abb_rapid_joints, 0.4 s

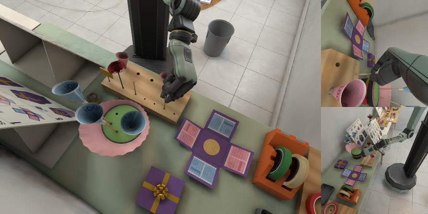R joints -27 5 89 -36 -44 -5, 648 169 877, 46 -45 -76, 81 57 15, 0, tips 20 46 148, 23 64 150, 8 53 82, -14 50 73. Torso joints 749. Camera 944 165 1369, -46 -2 -89, -11 99 4
MoveAbsJ [-27.1,5.0,88.7,-35.7,-44.1,-4.6], vmax, fine, tool0;
g_MoveTo 0.0;
Set_thumb [19.6,45.5,148.0];
Set_index [22.5,64.3,150.2];
Set_middle [8.3,52.6,81.5];
Set_ring [-13.8,49.7,72.6];
Set_torso [749.0];

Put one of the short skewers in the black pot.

MoveAbsJ [-27.2,4.9,92.8,-33.5,-47.5,-7.8], vmax, fine, tool0;
Set_thumb [20.2,50.1,146.6];
Set_index [23.1,60.4,148.9];
Set_middle [8.3,52.6,80.8];
Set_ring [-13.7,49.5,72.7];
